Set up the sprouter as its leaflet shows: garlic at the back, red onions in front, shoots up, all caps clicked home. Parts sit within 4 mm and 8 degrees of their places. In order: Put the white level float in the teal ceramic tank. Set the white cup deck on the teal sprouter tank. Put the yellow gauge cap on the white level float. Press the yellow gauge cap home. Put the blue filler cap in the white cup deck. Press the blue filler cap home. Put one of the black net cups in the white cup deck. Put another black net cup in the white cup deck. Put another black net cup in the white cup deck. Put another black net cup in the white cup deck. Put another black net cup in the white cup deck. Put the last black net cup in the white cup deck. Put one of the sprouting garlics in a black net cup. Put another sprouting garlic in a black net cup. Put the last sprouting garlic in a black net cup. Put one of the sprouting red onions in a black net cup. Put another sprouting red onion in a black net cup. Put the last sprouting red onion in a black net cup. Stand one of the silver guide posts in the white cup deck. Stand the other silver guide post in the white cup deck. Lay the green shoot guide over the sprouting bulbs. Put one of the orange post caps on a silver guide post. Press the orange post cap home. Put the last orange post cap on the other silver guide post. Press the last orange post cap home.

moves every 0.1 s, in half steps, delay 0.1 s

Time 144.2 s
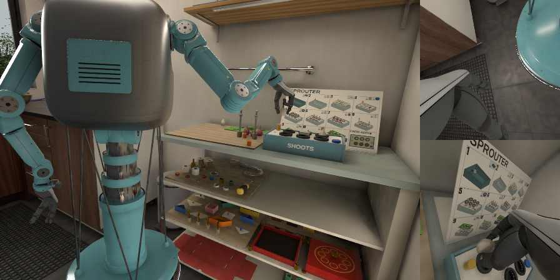C513 R591522506499600500600501505016t515524625i515567625m506543566e526507454 L332640451488583445509446417096t515512623i521394624m504394625e328519437

R577500423498532498500e519478492
R574514428498530498500
R555542445500522498500
R535564465500514498500
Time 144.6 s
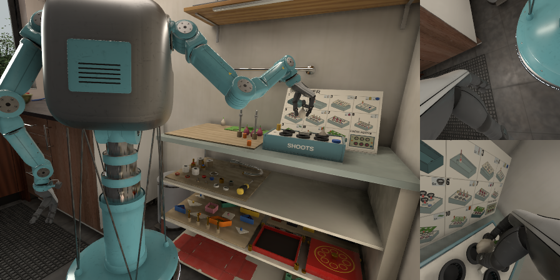C513 R606523490499600500599501483016t515524625i515567625m506543566e529503453 L332640451488583445509446417096t515512623i521394624m504394625e328519437

R517564484500508498500
R505548495
R500526500
hold
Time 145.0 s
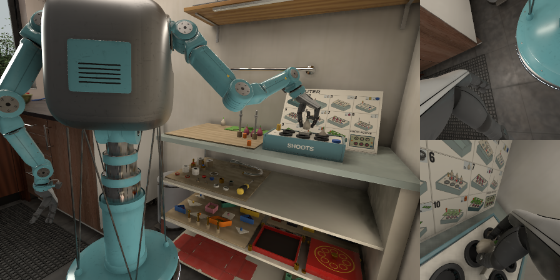C513 R610535487500600500598500478016t515524625i515567625m506543566e527505453 L332640451488583445509446417096t515512623i521394624m504394625e328519437

hold
hold
R498508500
R498516500
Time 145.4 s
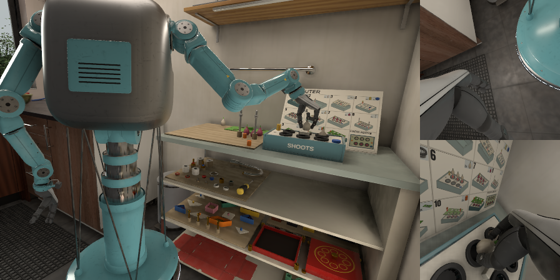C513 R610535487500600500598500479016t515524625i515567625m506543566e527506453 L332640451488583445509446417096t515512623i521394624m504394625e328519437

R498520498t499507498i501494499m500501500
R500518498t499505499i501495499
R500512500t500502500i500498500m500500501
Rt501499500i499500500m500499500
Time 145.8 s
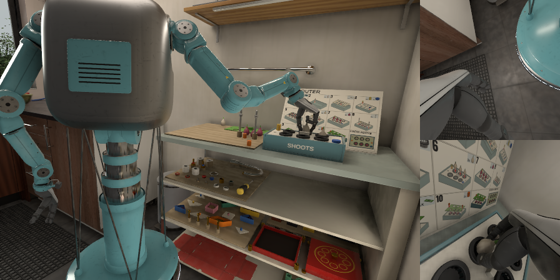C513 R609539487500600500598500478017t515524624i515567626m506544566e525507453 L332640451488583445509446417096t515512623i521394624m504394625e328519437

Rt501499500i500501500
Rt500498500i500502500
Rt500498500i500503500
Rt500495500i500507500m500500501
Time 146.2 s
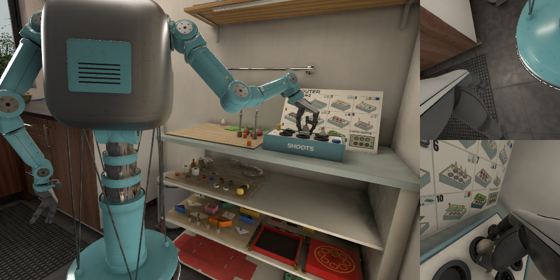C513 R609539487500600500598500479019t515522625i515568625m506543566e525507453 L332641451488583445509446417096t515512623i521394624m504394625e328519437

Rt500496500i500509500m500501504
Rm500500506
R500498500i500501500m500500506
R500480500
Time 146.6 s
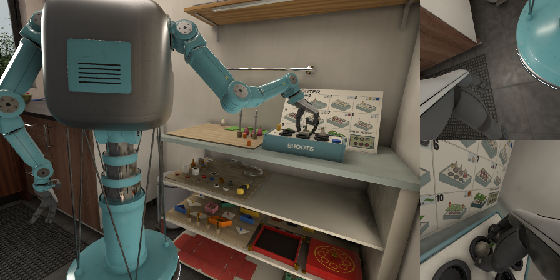C513 R609540487500600500598500479027t515518625i515577625m506543571e525507453 L332640451488583445509446417096t515512623i521394624m504394625e328519437

R500458500
R500434502m500500501
R499424504i500501500
R485434524500498500500e519480502
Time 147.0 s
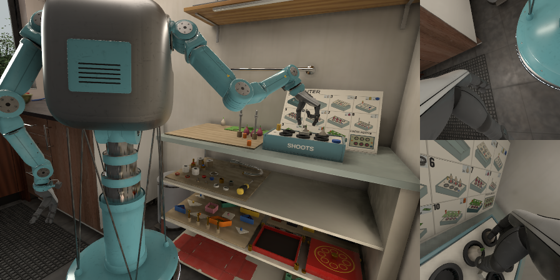C513 R609530487500600500598500479027t515518625i515576626m506543574e527505453 L332640451488583445509446417096t515512623i521394624m504394625e328519437

R464458551500494500500
R449486573500494500500
R441504585500494500500
R438514588500492500500
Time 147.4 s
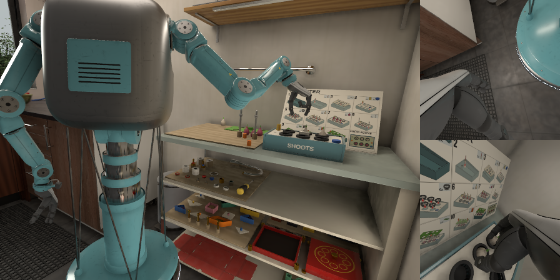C513 R601522499501600500598499482027t515518625i515576626m506543574e529504455 L332641451488583445509446417096t515512623i521394624m504394625e328519437

R438514590500492502500
R438514590500492502500e502508536
R438514590500492500500e504504538
R438516588500492502500e503506542
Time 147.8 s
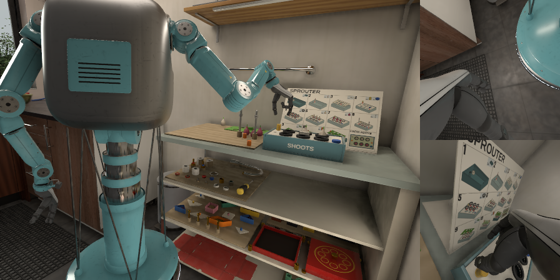C513 R588525517501600500599499487027t515518625i515576626m506543574e529507462 L332640451488583445509446417096t515512623i521394624m504394625e328519437

R438512590500492502500e501506551
R438512590500492502500e500504555
R438514590500492500500
R438514590500492500500
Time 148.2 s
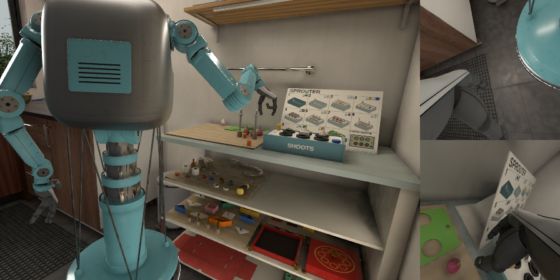C513 R575528536500600499600500493027t515518625i515576626m506543574e529508472 L332640451488583445509446417096t515512623i521394624m504394625e328519437

R438514590500492502500
R438514588502492502500
R438514588502492500500
R436514590500494500500
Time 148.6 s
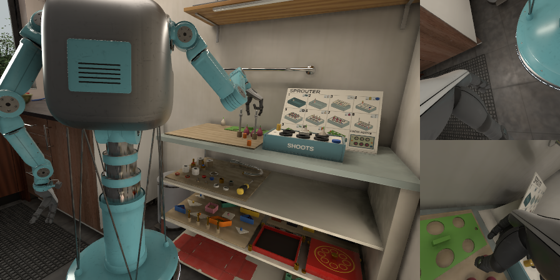C513 R562531555500600500600500498027t515518625i515576626m506543574e527509486 L332640451488583445509446417096t515512623i521394624m504394625e328519437

R438514590500494502500
R438514590502492502500
R438514588502492500500e466492569
R436514588502492500500
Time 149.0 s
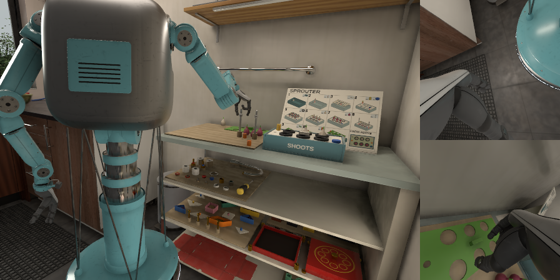C513 R549534574500600499600500503027t515518625i515576626m506543574e520509502 L332640451488583445509446417096t515512623i521394624m504394625e328519437

R438514590500492500500
R436514590500492502500
R438512588502492502500
R443512582502492500500
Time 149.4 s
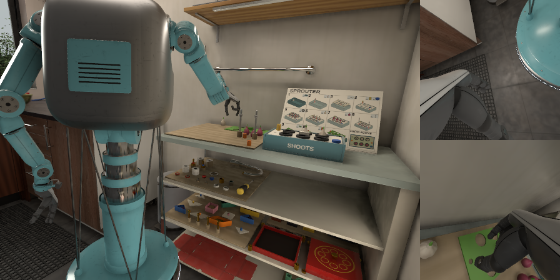C513 R536537593500600499600500509027t515518625i515576626m506543574e511505517 L332640451488583445509446417096t515512623i521394624m504394625e328519437

R447512575502492500500
R460510558
R472506539502496500500
R486502520
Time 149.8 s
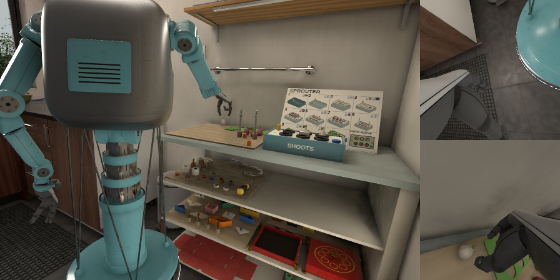C513 R526539607500600499599500513027t515518625i515576626m506543574e500499530 L332641451488583445509446417096t515512623i521394624m504394625e328519437

R493502508
hold
hold
hold
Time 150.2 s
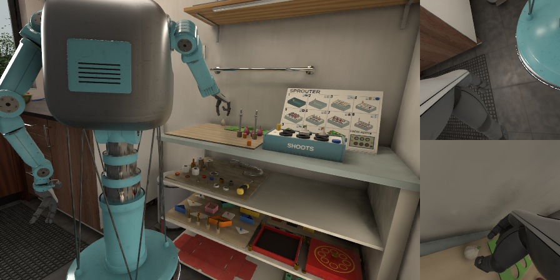C513 R524540609500600500599500514027t515518625i515576626m506543574e498498532 L332640451488583445509446417096t515512623i521394624m504394625e328519437

R505516503
R508532507500502502500
R505548505
R500556502t500502500i500497500
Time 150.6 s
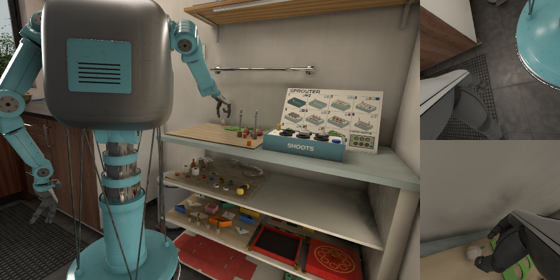C513 R525544610499600500599500513027t515518625i515576626m506543574e498497532 L332640451488583445509446417096t515512623i521394624m504394625e328519437

R498552500t500505499i501495499m500500499
R500538500t500502500i500498500m500500501
R500520500m500500501
R500508500
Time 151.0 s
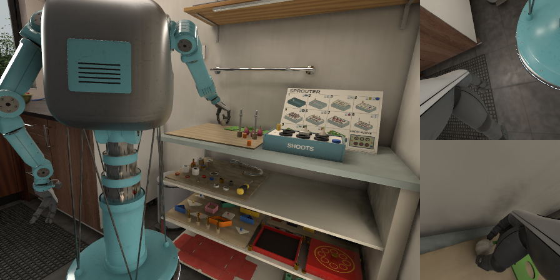C513 R525554610499600500599501513023t515521624i515573625m506543574e496497533 L332640451488583445509446417096t515512623i521394624m504394625e328519437

hold
Rt500503500i500497500
Rt500506500i500494500
hold
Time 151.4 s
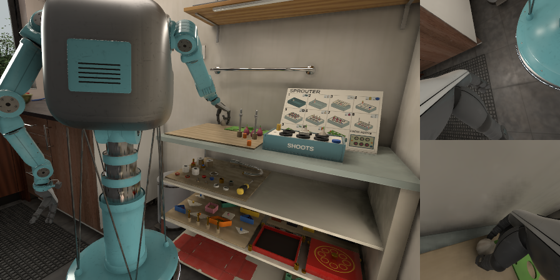C513 R525554610499600500599500513022t515521625i515573626m506543575e495497533 L332640451488583445509446417096t515512623i521394624m504394625e328519437

Rt500505500i500494500
Rt500500499i500497500
Rt500504499i501495499m500500499
Rt500506499i501494499m500500497
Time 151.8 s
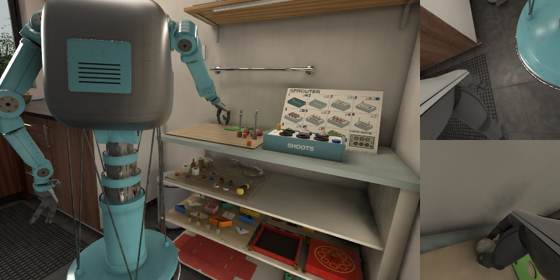C513 R525554610499600500599500513017t515524624i515569626m507543575e495497533 L332640451488583445509446417096t515512623i521394624m504394625e328519437

Rt500507499
Ri500495499m500500497
R500498500m500500497
R500494500m500500497
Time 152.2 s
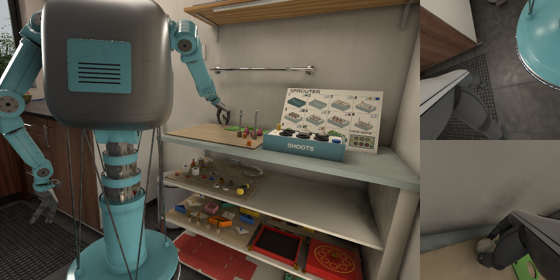C513 R525554610499600500599500513015t515525624i515568626m507543571e495497533 L332640451488583445509446417096t515512623i521394624m504394625e328519437

R500492500
R500492500m500500497
R500494500
hold
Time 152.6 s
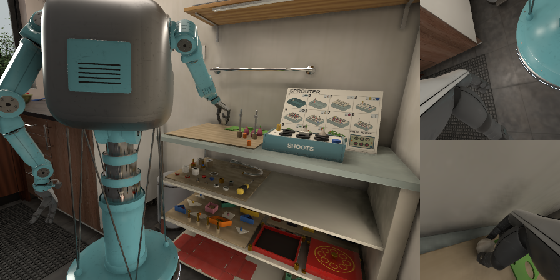C513 R525552610499600500599501513015t515525624i515568626m507543567e496498533 L332640451488583445509446417096t515512623i521394624m504394625e328519437

hold
hold
R502478498
R503456495
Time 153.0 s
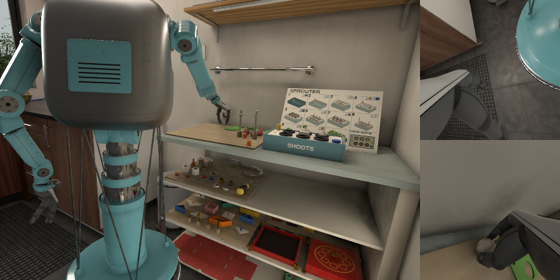C513 R525552610499600500599501513015t515525624i515568626m507543567e496498533 L332640451488583445509446417096t515512623i521394624m504394625e328519437

R511438483500494500500
R520432469498488500500
R535442445498480500500e567528442
R547456424500474502500
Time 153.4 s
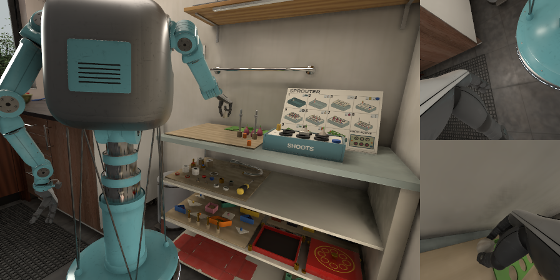C513 R528539605499600500598500519015t515526624i515568626m507543566e501500528 L332640451488583445509446417096t515512623i521394624m504394625e328519437

R554472410500470502500
R557480407500468502500
R557486407500466502500
R557486405500466502500
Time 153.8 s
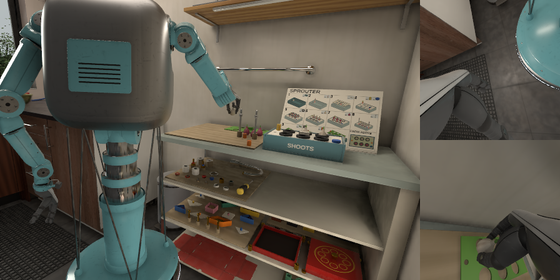C513 R539533587499600501592501540015t515526624i515568626m507543566e518507509 L332640451488583445509446417096t515512623i521394624m504394625e328519437

R557484405500468502500
R557484407500468502500
R555484408500468502500
R555484408500468500500
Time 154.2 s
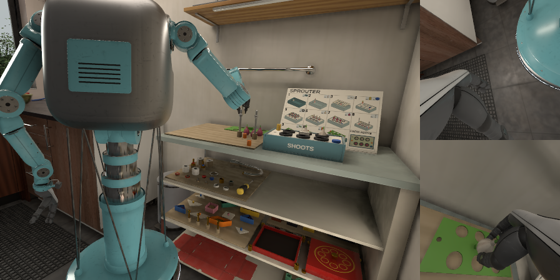C513 R551530567497600502579501561015t515526624i515568626m507543566e530506485 L332640451488583445509446417096t515512623i521394624m504394625e328519437

R557484407500468500500
R557484407500468502500
R557484407500468502500
R559486407500468500500
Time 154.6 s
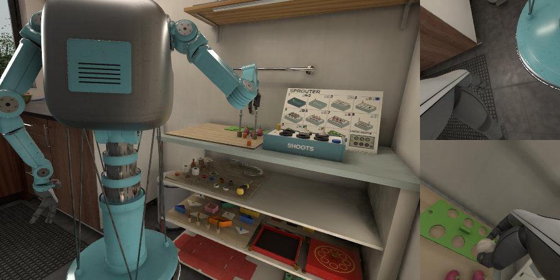C513 R562527547496600502563501578015t515526624i515568626m507543566e532504464 L332640451488583445509446417096t515512623i521394624m504394625e328519437

R559486407502468500500
R557486407502466502500
R555486408500466502500
R555484408500468500500
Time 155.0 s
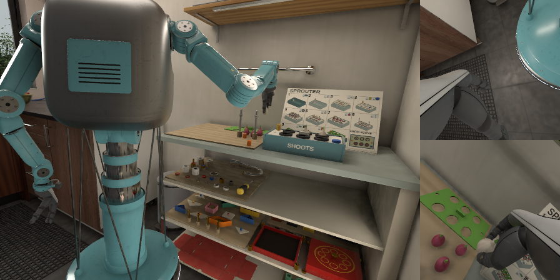C513 R574523528495600502542500591015t515526624i515568626m507543566e530501450 L332640451488583445509446417096t515512623i521394624m504394625e328519437

R557486407502468500500
R557488407502468500500
R555498408502466500500
R553514414500468500500
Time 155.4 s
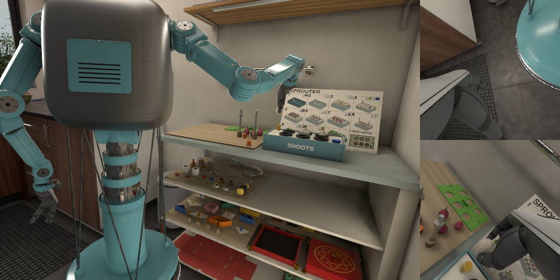C513 R586521508494600503520498598015t515526624i515568626m507543566e531495444 L332640451488583445509446417096t515512623i521394624m504394625e328519437

R539542434500476500500
R526562459500486500500
R512562479
R505546493498498498500
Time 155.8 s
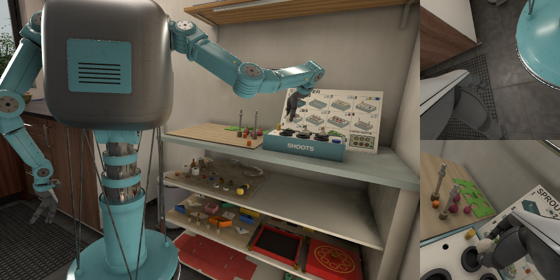C513 R594530496493600503505497600015t515526624i515568626m507543566e534492445 L332640451488583445509446417096t515512623i521394624m504394625e328519437

R500526498
hold
R500500502500500500500
hold
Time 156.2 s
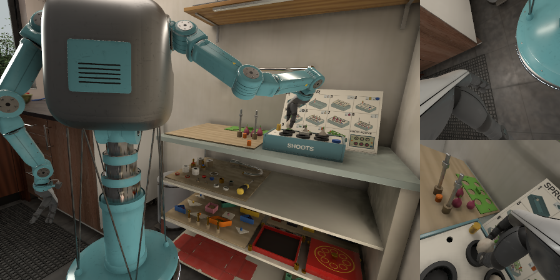C513 R594535496494600503505498600015t515526624i515568626m507543566e533494446 L332640451488583445509446417096t515512623i521394624m504394625e328519437

hold
R500510500
R500518502502500500500
R502522502
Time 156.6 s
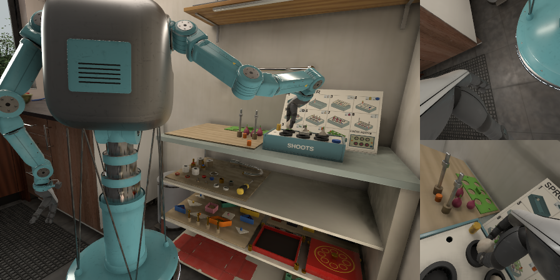C513 R594536496493600503504498600015t515526624i515568626m507543566e534494446 L332640451488583445509446417096t515512623i521394624m504394625e328519437

R500520500t501504499i501495499m500501500
R500512500t500501500i500498500m500501500
R500506500t500499500i500501500m500499500
Rt500499500i500501500m500499500
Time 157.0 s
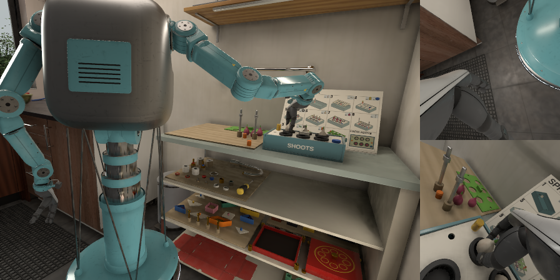C513 R594539496494600504504497600016t515525625i515569626m507544566e533495447 L332640451488583445509446417096t515512623i521394624m504394625e328519437

Rt500498500i500502500
Rt500497500i500502500
Rt500493500i500506500m500500501
Rt499492500m500500504
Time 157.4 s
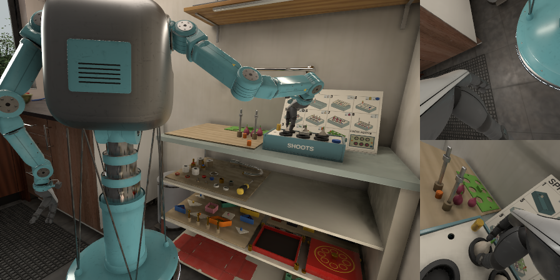C513 R594539496494600503504497600019t515523624i515571626m507543566e533495447 L332640451488583445509446417096t515512623i521394624m504394625e328519437

Rt499492500m500500506
Rt500496500i500501499m499501505
R500502498t500501500m499501504
hold
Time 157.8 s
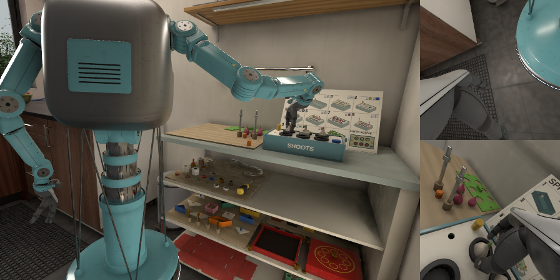C513 R594539496494600503504497600029t515516624i515576625m506543572e533495447 L332640451488583445509446417096t515512623i521394624m504394625e328519437

Rm500500501
Rt500502500
Ri500499500
Rt500501500
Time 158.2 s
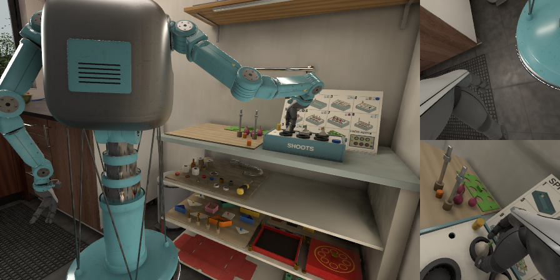C513 R594540496494600503504497600027t515518624i515576625m506544574e533495447 L332640451488583445509446417096t515512623i521394624m504394625e328519437

R500488500
R500470500
R500448500
R498428500
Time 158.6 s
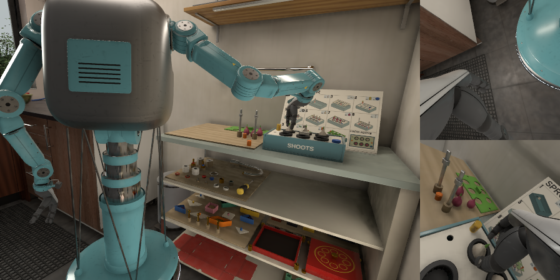C513 R594535496494600503504497600026t515518624i515575625m506544574e533494446 L332640451488583445509446417096t515512623i521394624m504394625e328519437

R493430508500494500500t500499500i500501500
R481450516500484500500
R471478527500474498500
R465502535502468498500
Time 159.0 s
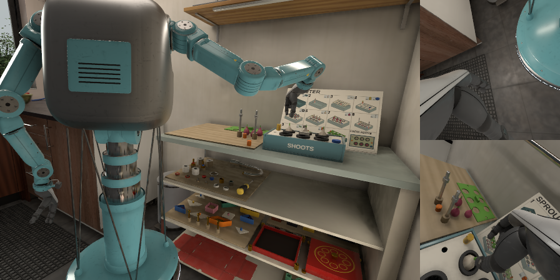C513 R591523498494600503497497600027t515518624i515576625m506544574e535490445 L332640451488583445509446417096t515512623i521394624m504394625e328519437

R459518538502464498500
R457522538502464498500
R459522538502464498500
R459522538502464498500
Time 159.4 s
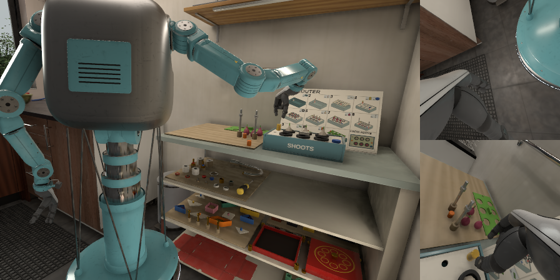C513 R583526506496600502472497596028t515517624i515576625m506544574e536492448 L332640451488583445509446417096t515512623i521394624m504394625e328519437

R459522538500462498500
R459522538500462498500
R460522540500464498500
R459522538500464498500
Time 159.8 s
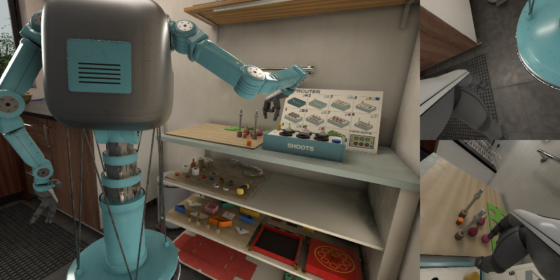C513 R575531514497600501447497585028t515517624i515576625m506544574e537493452 L332640451488583445509446417096t515512623i521394624m504394625e328519437

R457520538502464498500
R457522538502464498500
R461520537500466498500
R466518532500468498500
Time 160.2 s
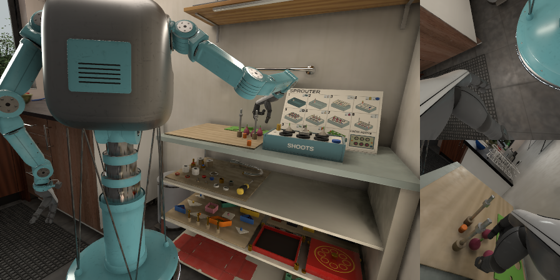C513 R566536522499600501426499568028t515517624i515576625m506544574e538494457 L332640451488583445509446417096t515512623i521394624m504394625e328519437

R471516527500474498500
R478512519500482500500
R486506511500490500500
hold
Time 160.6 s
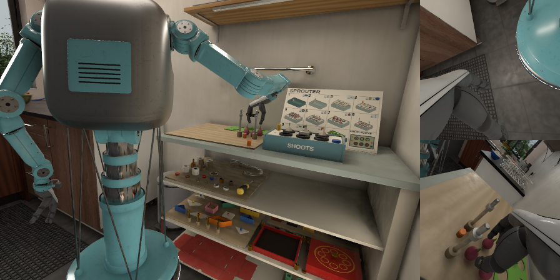C513 R560539527500600500416500554028t515517624i515576625m506544574e539493462 L332640451488583445509446417096t515512623i521394624m504394625e328519437

R500500500500498500500
hold
hold
R500518500
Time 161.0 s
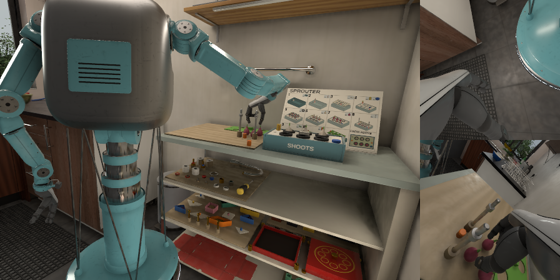C513 R560539527500600500415500553028t515517624i515576625m506544574e539493463 L332640451488583445509446417096t515512623i521394624m504394625e328519437

R502538500
R502554500
R500560500t500502500i500498500
R500552500t500504500i500497500
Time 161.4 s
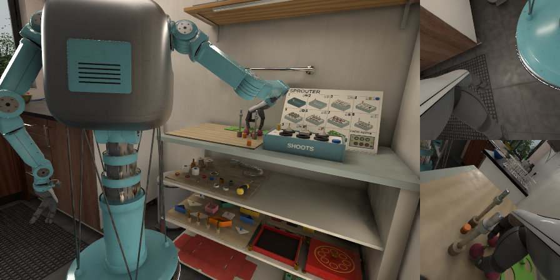C513 R560547527500600500415500553027t515518624i515576625m506544574e538495464 L332640451488583445509446417096t515512623i521394624m504394625e328519437

R500538500t501506500i501495500m500500497
R500520500t500501500i500499500m500500501
Rm500500501
Rm500500502
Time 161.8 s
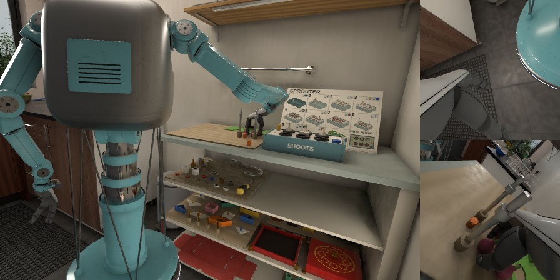C513 R560554527500600500415500553022t515521624i515573625m506543573e537497466 L332640451488583445509446417096t515512623i521394624m504394625e328519437

Rt500503500i500498500
Rt500505500i500496500
Rt500505500
Rt500505500i500496500
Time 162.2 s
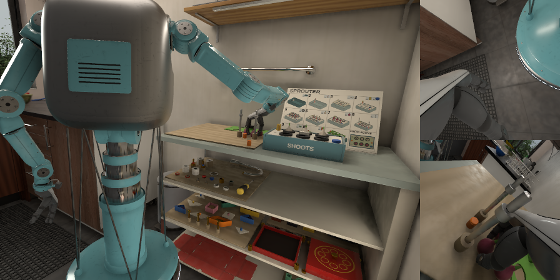C513 R560554527500600500415500553019t515524624i515571625m506543574e537497466 L332640451488583445509446417096t515512623i521394624m504394625e328519437

Rt500504500i500496500
Rt500501500i500499500
Rt500504499i500496499m500500498
Rm500500497
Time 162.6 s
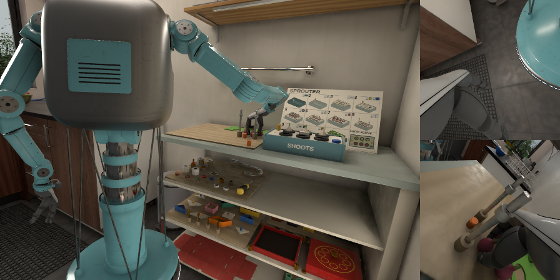C513 R560554527500600500415500553016t515526625i515570625m506543574e537497466 L332640451488583445509446417096t515512623i521394624m504394625e328519437

Rt500506499i500494499m500500497
Rm500500497
Rm500500497
R500498500i501495499m500500497
